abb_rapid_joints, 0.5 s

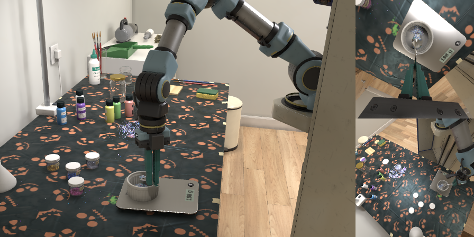R joints 42 50 47 105 -45 44 -48, 689 -185 103, 3 9 -100, -97 24 -1, 7. Torso joints 660. Camera 1222 587 663, -57 -73 -38, -80 60 5
MoveAbsJ [41.6,50.5,47.1,104.8,-44.8,44.0,-48.3], vmax, fine, tool0;
g_MoveTo 6.6;
Set_torso [660.1];

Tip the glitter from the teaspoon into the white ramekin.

MoveAbsJ [61.9,61.5,61.8,104.6,-35.3,42.8,-66.9], vmax, fine, tool0;
g_MoveTo 0.0;
